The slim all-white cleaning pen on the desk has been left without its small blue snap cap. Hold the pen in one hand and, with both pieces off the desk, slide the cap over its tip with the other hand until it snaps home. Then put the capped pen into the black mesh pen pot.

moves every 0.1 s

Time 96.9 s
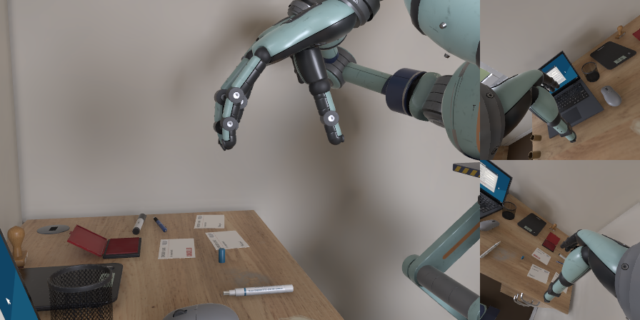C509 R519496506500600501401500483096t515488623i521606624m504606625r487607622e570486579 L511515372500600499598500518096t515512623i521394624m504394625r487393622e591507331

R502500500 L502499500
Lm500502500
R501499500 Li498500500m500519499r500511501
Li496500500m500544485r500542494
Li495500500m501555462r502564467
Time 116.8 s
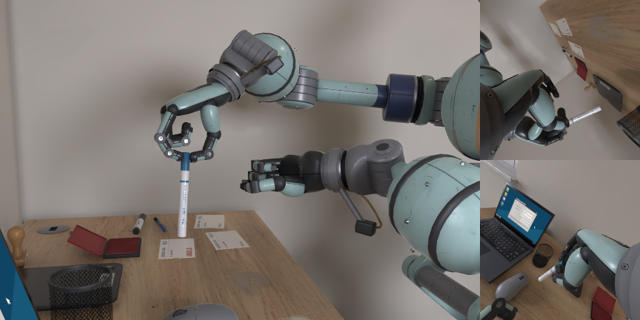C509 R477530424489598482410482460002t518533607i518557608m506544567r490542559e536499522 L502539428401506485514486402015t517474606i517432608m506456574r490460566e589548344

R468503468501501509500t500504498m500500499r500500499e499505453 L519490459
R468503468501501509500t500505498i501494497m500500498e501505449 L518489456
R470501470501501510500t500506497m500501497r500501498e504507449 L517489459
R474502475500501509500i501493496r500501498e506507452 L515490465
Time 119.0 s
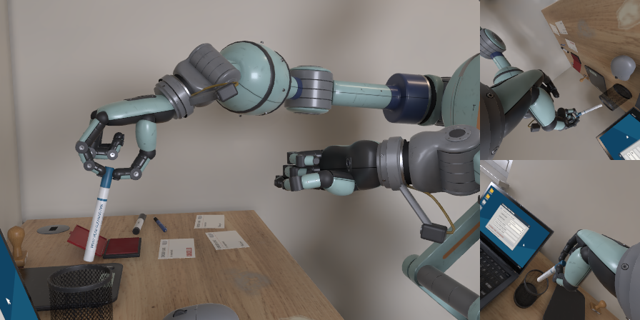C509 R455532405470594484415466460002t518533607i519556609m506544567r490542559e538501492 L512533401401506485514486402015t517474606i517432608m506456574r490460566e615532323

R503506500501500500500
R502514500
R501522499502501501500
R500527500503501501500
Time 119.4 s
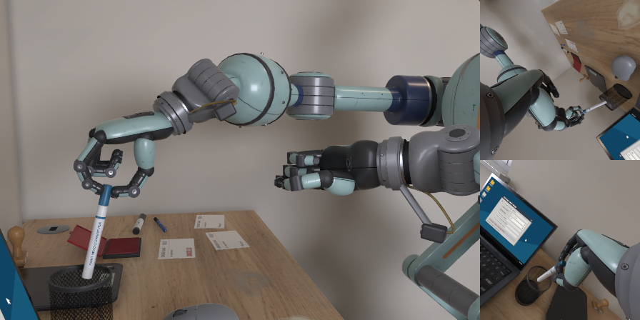C509 R454540404469594487415467460002t518533607i519556609m506544567r490542559e539504490 L512533401401506485514486402015t517474606i517432608m506456574r490460566e615532323

R501531500
R502533500
R502529500
R502523501
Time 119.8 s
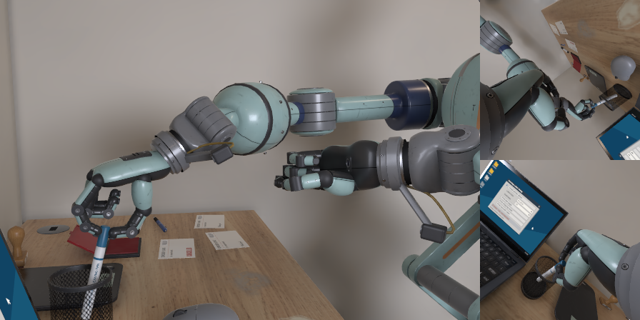C509 R453553403469594488415467460002t518533607i519556609m506544567r490542559e539511487 L512533401401506485514486402015t517474606i517432608m506456574r490460566e615532323

R503517502
R504512501
R504508501
R504505502
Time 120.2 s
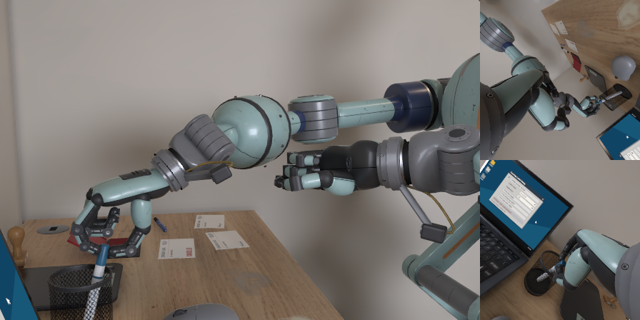C509 R453559403469594488415467460002t518533607i519556609m506544567r490542559e540515486 L512533401401506485514486402015t517474606i517432608m506456574r490460566e615532323

R504504502
R504504502
R504502502
Rr500500501
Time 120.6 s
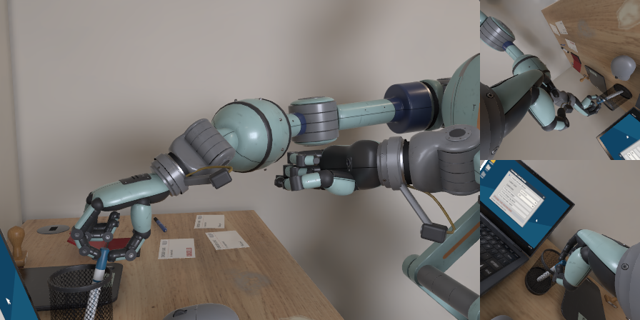C509 R452560403469594488415467460002t518534606i519557609m506544567r490542559e540516486 L512533401401506485514486402015t517474606i517432608m506456574r490460566e615532323

Rt499503499
hold
Rr500500499
Rt500501499i500499499
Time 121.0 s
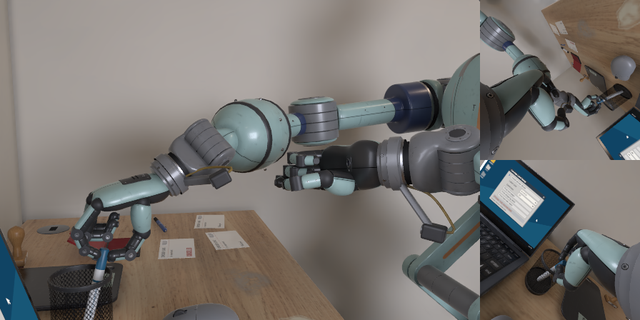C509 R452560403469594488415467460002t517534607i519557609m506544567r490542560e540516486 L512533401401506485514486402015t517474606i517432608m506456574r490460566e615532323

Rt501500500i500501500r500500499
Rt501499500r500500501
Rt501498500i500501500r500500501
Rt500498500i500501500
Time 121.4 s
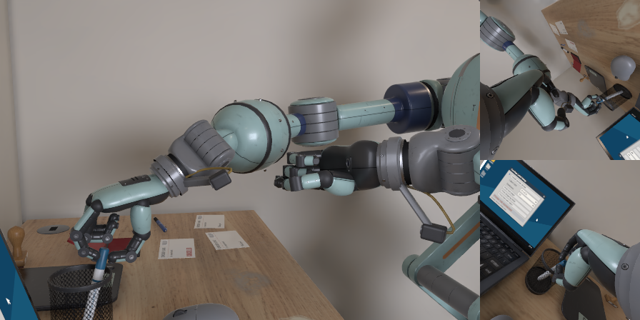C509 R452561403469594488415467460004t518532606i519558608m506544567r490542560e540516486 L512533401401506485514486402015t517474606i517432608m506456574r490460566e615532323

Rt500496500i500505500m500500501r500500501
Rt499494500i499508500m500499504r500499503
Rt499491500i499510499m500499505r500499504
Rt499493501i499508499m500500505r500499504
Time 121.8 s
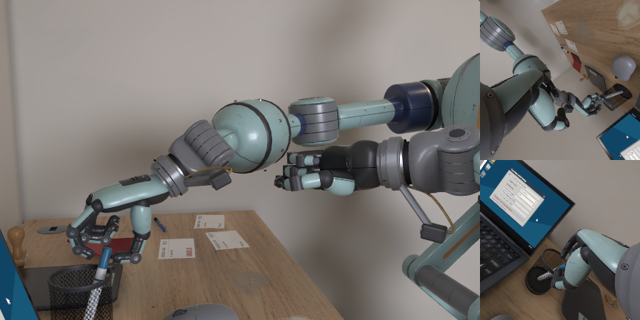C509 R452561403469594488415467460016t517524606i518567608m506543571r490541563e540516486 L512533401401506485514486402015t517474606i517432608m506456574r490460566e615532323

Rt499497500i499505499m500500503
Ri499502500m500500502r500500502
R505497502
R507490503t500501500e502496494
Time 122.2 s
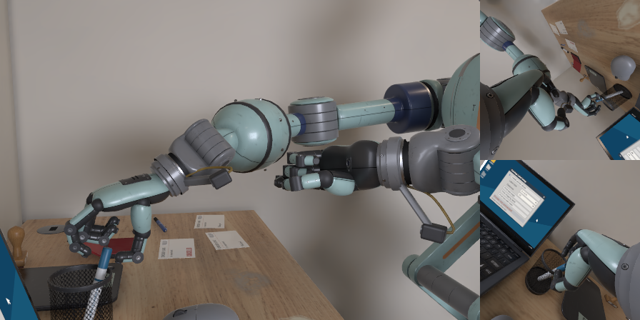C509 R453560403469594488415467460019t517523606i517570608m506543574r490540566e540516486 L512533401401506485514486402015t517474606i517432608m506456574r490460566e615532323

R509481504e499489497
R509470504e499488497
R508464503e501488496
R507461502e502486493
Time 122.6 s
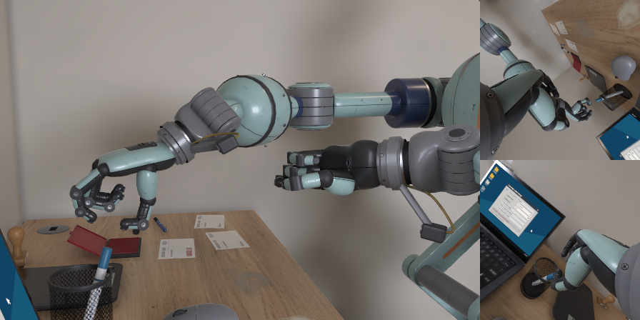C509 R455547404469594488415466460018t517524607i517570608m506543574r490540566e539509490 L512533401401506485514486402015t517474606i517432608m506456574r490460566e615532323

R506461502e503485491
R505466502
R505475503
R504486502
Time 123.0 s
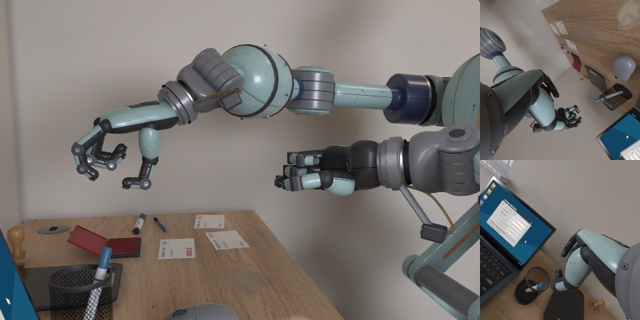C509 R456534404469594488415467460018t517524607i517570608m506543574r490540566e539501491 L512533401401506485514486402015t517474606i517432608m506456574r490460566e615532323

hold
hold
hold
hold
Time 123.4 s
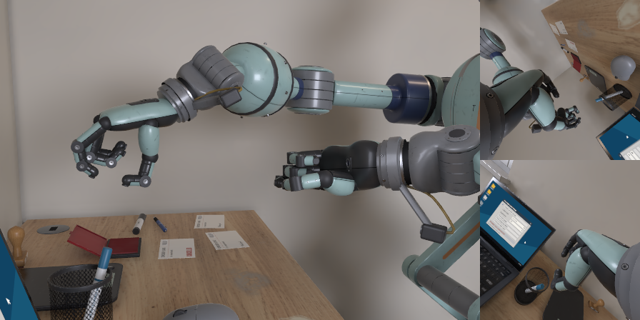C509 R456534404469594488415467460018t517524607i517570608m506543574r490540566e539501490 L512533401401506485514486402015t517474606i517432608m506456574r490460566e615532323

hold
hold
hold
hold
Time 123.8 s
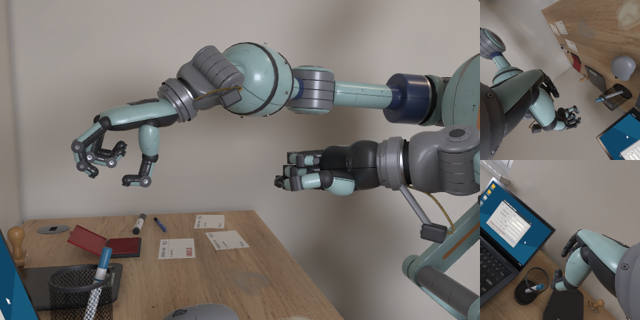C509 R456534404469594488415467460018t517524607i517570608m506543574r490540566e539501490 L512533401401506485514486402015t517474606i517432608m506456574r490460566e615532323

done
